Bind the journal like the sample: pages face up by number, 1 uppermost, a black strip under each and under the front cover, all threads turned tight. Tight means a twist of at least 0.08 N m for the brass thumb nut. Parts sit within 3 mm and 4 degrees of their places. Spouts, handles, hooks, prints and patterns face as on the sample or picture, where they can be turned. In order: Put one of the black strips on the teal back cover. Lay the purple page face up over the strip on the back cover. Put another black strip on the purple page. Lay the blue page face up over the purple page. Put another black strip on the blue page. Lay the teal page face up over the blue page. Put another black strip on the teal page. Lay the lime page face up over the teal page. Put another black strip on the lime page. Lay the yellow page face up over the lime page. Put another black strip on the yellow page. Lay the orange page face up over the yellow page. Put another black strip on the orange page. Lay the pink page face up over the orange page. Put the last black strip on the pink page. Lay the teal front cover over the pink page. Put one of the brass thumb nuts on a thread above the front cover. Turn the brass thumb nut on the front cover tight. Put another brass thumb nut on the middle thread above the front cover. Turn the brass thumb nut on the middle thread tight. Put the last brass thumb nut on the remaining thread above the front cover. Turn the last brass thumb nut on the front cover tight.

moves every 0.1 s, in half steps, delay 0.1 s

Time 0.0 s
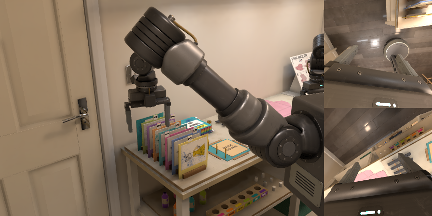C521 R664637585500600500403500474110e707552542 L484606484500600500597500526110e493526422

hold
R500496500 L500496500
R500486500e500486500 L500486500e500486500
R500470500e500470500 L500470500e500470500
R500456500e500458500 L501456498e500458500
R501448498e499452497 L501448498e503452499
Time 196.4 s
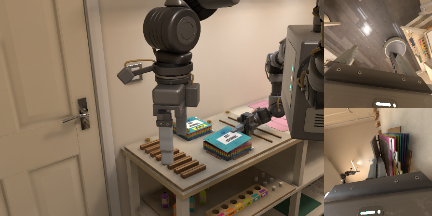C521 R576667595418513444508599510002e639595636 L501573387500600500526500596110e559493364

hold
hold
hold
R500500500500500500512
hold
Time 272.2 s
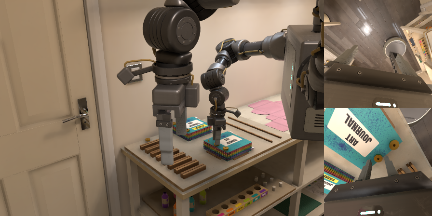C521 R554667575494600500506500400037e577576628 L501573387500600500526500596110e559493364

R454490522498510532500e545500526
R441490530498514528500e535496519
R426492539499516519500e518494510
R411494546501520510500e496494499
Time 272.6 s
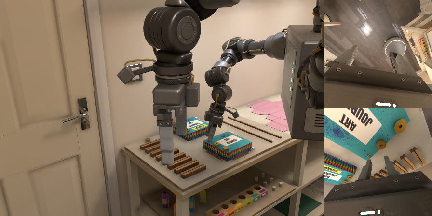C521 R544665580472596500499500400037e585575633 L501573387500600500526500596110e559493364

R399496550501522506500e475490490
R395498552501522503500
R393498556500524500500
R395498555500524500500
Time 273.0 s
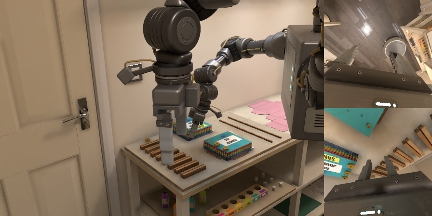C521 R525664590468595505485500401037e582574632 L501573387500600500526500596110e559493364

R397498553500524500500
R394498554502524501500e444496462
R394500554502522501500e438496453
R394500554502522501500e434502444
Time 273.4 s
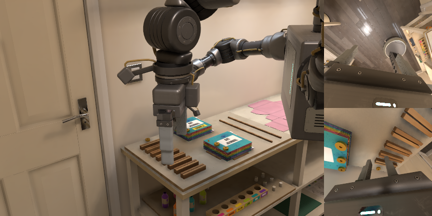C521 R503664601470595510468500405037e571574625 L501573387500600500526500596110e559493364

R398502552500522500500e431506434
R406508547500522500500e429512423
R424520538502518501500e439520423
R445534528502512501500
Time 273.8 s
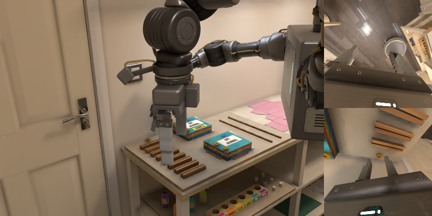C521 R482664612472595514454500411037e557575612 L501573387500600500526500596110e559493364

R473542515502506501500
R488540507
R499532502
R500518500
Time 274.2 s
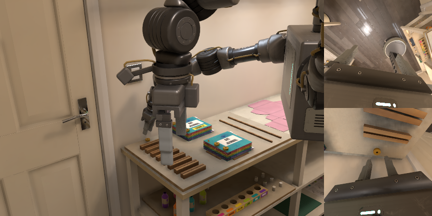C521 R474672616472595516449500414037e550581600 L501573387500600500526500596110e559493364

hold
R500504500
R500500500
hold
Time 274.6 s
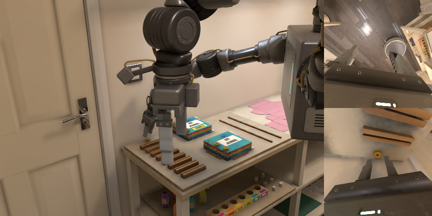C521 R474674616472595517449500414037e549583598 L501573387500600500526500596110e559493364

hold
R502506501
R500514500
R500526500
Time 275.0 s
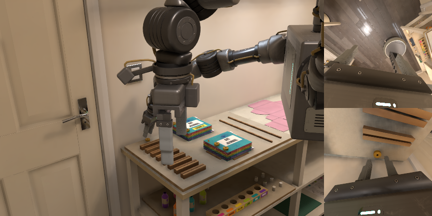C521 R474675616472595517449500414037e549583598 L501573387500600500526500596110e559493364

R500532500
R500530500
R500520500
R500510500
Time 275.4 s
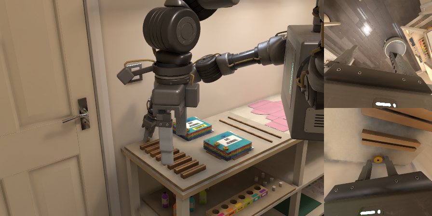C521 R474680616472595517449500414037e548587593 L501573387500600500526500596110e559493364

hold
hold
R500498500500500500479
R500500500
hold
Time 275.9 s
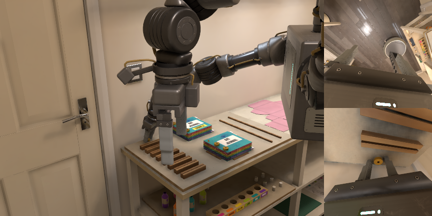C521 R474682616472595517449500414037e548588592 L501573387500600500526500596110e559493364

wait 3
R500500500500500500493
hold
hold
R500490500
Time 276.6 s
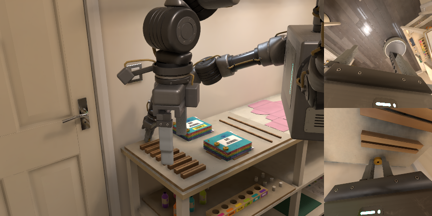C521 R474682616472595517449500414022e548589591 L501573387500600500526500596110e559493364

R500476500
R502452501
R506438499
R513432495500496500500
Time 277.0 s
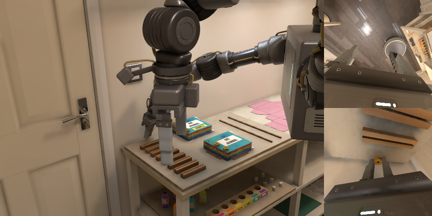C521 R474675616472594517449500414022e549585596 L501573387500600500526500596110e559493364

R528438487498490499500e533450566
R553452478498480499500e553454582
R577468468498470499500e569466587
R593484462500464500500e578480584
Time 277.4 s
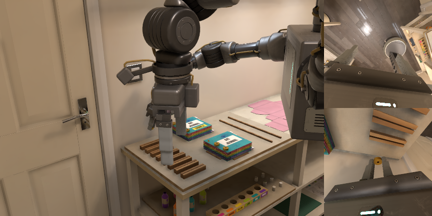C521 R482664613471595514457500410022e556575610 L501573387500600500526500596110e559493364

R597490459500460500500e579488572
R599498460498458499500e574488562
R597500459498458499500e571490552
R596502458498458499500
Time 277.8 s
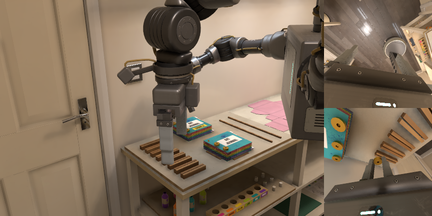C521 R502662605467594505484500401022e572571626 L501573387500600500526500596110e559493364

R594502460499458497500
R592504463502460497500
R588502465506464494500
R577502468514470490500
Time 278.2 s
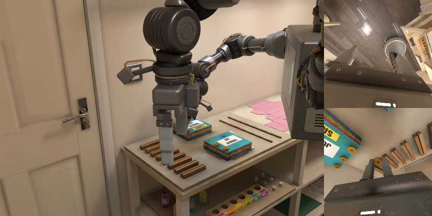C521 R521662597468595497513502401022e585571634 L501573387500600500526500596110e559493364

R568502471520474485500
R559504473527476482500e449488475
R556502477531480482500e431484463
R552500480532482481500e415482450
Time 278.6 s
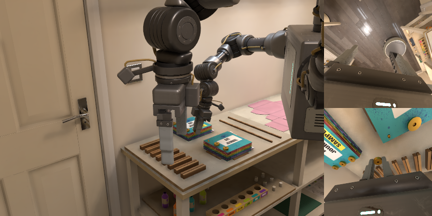C521 R535662591477597507531514406022e583570633 L501573387500600500526500596110e559493364

R549500480532482481500e404478435
R543500483528484483500e407474430
R536498486523488487500e419472431
R526498491517492490500e440478445
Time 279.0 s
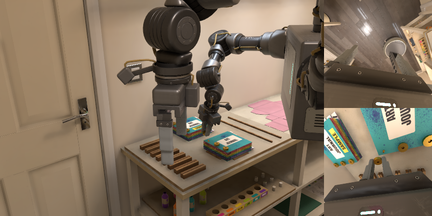C521 R544662587487596525545528415022e566565622 L501573387500600500526500596110e559493364

R515498496512492493500e460482463
R507500500507476490500e478482478
R502500501506454484500
R500502500508426477500
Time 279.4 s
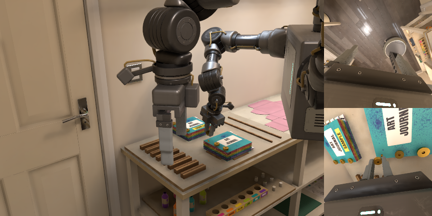C521 R547662586489595531557531424022e557561614 L501573387500600500526500596110e559492363

R500498500511404469500e495492497
R500500500513394466500
R498500499513392466500
R501502498512392465500e495494497
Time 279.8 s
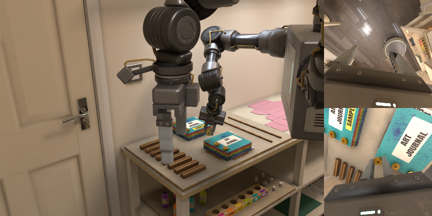C521 R547662586489595531596517480022e556560613 L501573387500600500526500596110e559492364

R500498500512390465500
R500498500512392465500
R502500501512392465500
R500500500512390465500e497492498
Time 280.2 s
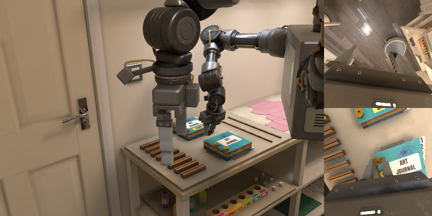C521 R547662586490595531583492554022e556559612 L501573387500600500526500596110e559493363

R500500500513390466500
R500500500513390466500e502502501 Le500498500
R502500501512390465500
R500498500512390465500
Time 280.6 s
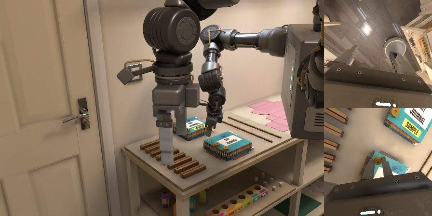C521 R547662586489594531518471594022e555558612 L501573387500600500526500596110e559492363

R500500500512390465500
R500500500512390465500e493490496
R500500500512392465500
R500498500512390465500
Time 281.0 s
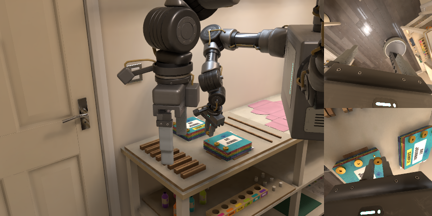C521 R547662586489595530440469574022e555558612 L501573387500600500526500596110e559492364

R500498500512390465500
R500500500513390466500
R500500500513394466500e492492490
R500500500510412471500
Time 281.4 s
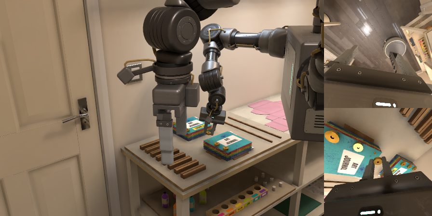C521 R547662586489595531401486506022e555557611 L501573387500600500526500596110e560493364

R500500500507436478500
R502500501503464488500
hold
R500500500500498500500
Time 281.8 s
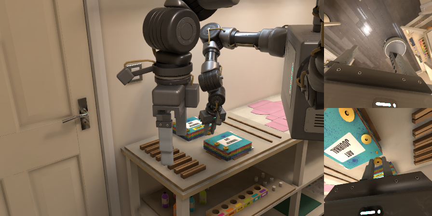C521 R547662586490595530406500467022e554556610 L501573387500600500526500596110e559492364

hold
R500500500500498500500
R500506500500492500500
R500512500500484500500
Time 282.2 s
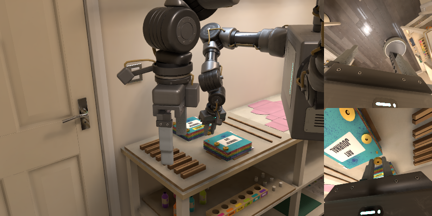C521 R547662586489595530406500466022e554556611 L501573387500600500526500596110e559492364

R500520500500476500500e514528514
R500524500500472500500e522538522
R502524501501480503500e518536519
R502520501
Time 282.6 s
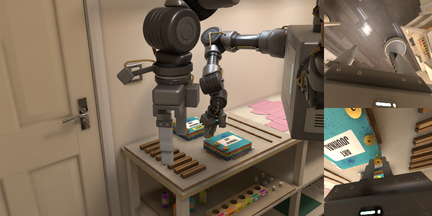C521 R547666586484595528413500451022e557561613 L501573387500600500526500596110e559493364

R501516498500498500500
R498512499
R498510499
R500506500
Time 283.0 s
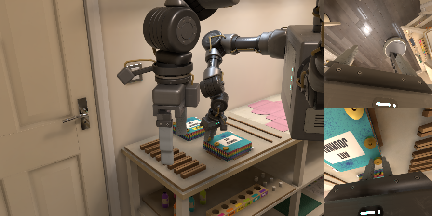C521 R547670586483595528414500449022e558565614 L501573387500600500526500596110e559493364

hold
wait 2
R500504500500500500510
hold
hold
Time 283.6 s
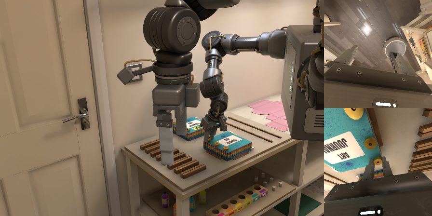C521 R547670586484595528414500449022e558565614 L501573387500600500526500596110e559493364

hold
R502500501496500499500
R503500499489500495500e537510535
R503500499481500489500
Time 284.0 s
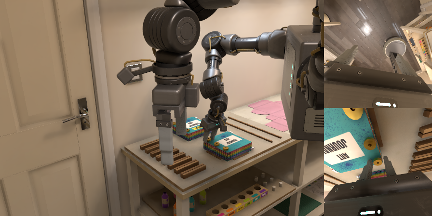C521 R547670586484595527414500449032e558565615 L501573387500600500526500596110e559493364

R502502501471500483500
R500500500467500480500
R498500499471500483500
R499498497479500488500
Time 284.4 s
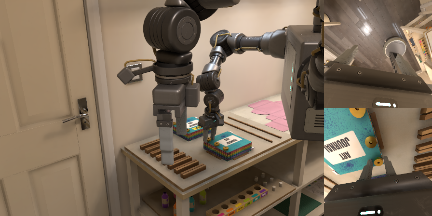C521 R547671586494599510414500449032e570565625 L501573387500600500526500596110e559493364

R499500497487500494500
hold
R500500500
hold
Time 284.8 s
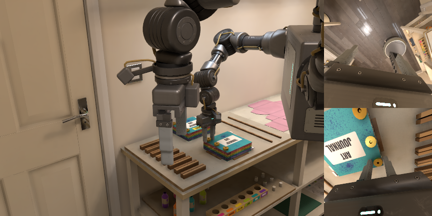C521 R547671586500600500414500449032e574565628 L501573387500600500526500596110e559493364

R499500502500500500484
R500500500
hold
hold
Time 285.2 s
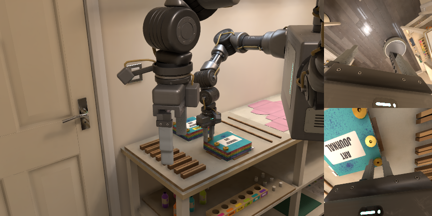C521 R547671586500600500414500449022e574565628 L501573387500600500526500596110e559493364

hold
R501500498500500500493
R501500498500516500500
R501500498500546500500
R502500501500576500500
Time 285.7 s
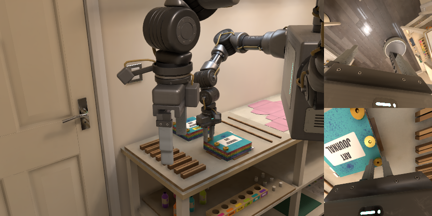C521 R547671586500600500410500456022e574565628 L501573387500600500526500596110e559493364

R502500501500600500500
R502500501500614500500
R500500500500616500500
R500500500500618500500
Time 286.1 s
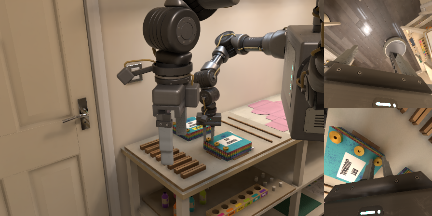C521 R547671586500600500403500525022e575568629 L501573387500600500526500596110e559493364

R500500500500618500500e503504502
R500500500500616500500
R500500500500618500500
R500500500500618500500
